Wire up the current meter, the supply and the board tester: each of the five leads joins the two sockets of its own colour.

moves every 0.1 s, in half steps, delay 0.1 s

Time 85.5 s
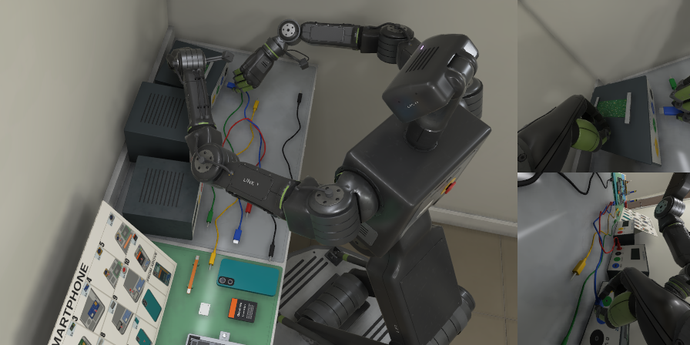C557 R512827538435575515474497403004t516533624i517559625m507545562r490543556l478542551e614773533 L476814531499600508529508405000t516456622i517446624m506456570r490459562l478460556e498775430

R492500513502494499500
R492498510
R490500507
R486500505
R485500503
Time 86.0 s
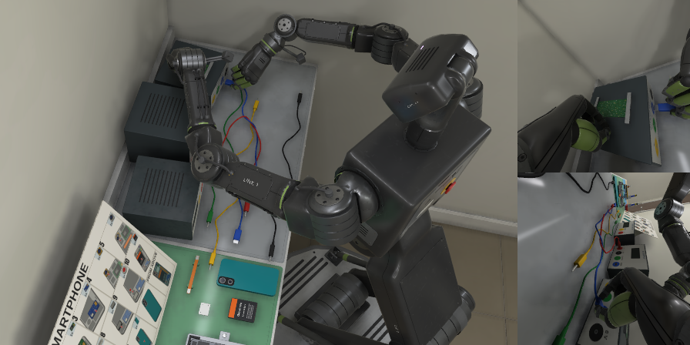C557 R510827540435575514477498403004t516533624i517559625m507545562r490543556l478542551e610773532 L476814531499600508529508405000t516456622i517446624m506456570r490459562l478460556e498775430

R486500505
R486498505
R486498505
R489500505500500500500 L498552487
R491502504 L498554487
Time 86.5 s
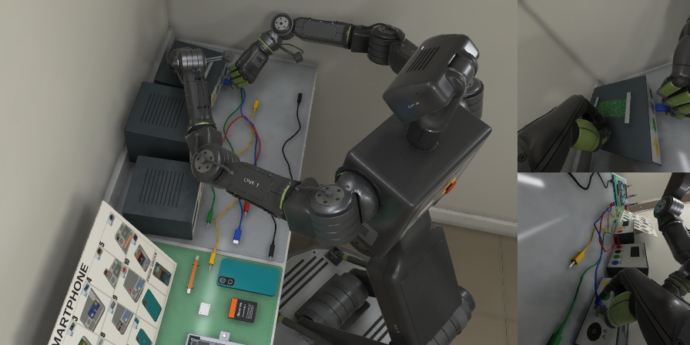C557 R508826540435575514477498403004t518534624i517560625m507545562r490543556l478542551e608772531 L476814531499600508529508405000t516456622i517446624m506456570r490459562l478460556e498775430

hold
R492502503
Ri502481493
Rt501530487i505469485m500500502r500500501l501499501
Rt504543475i509457472
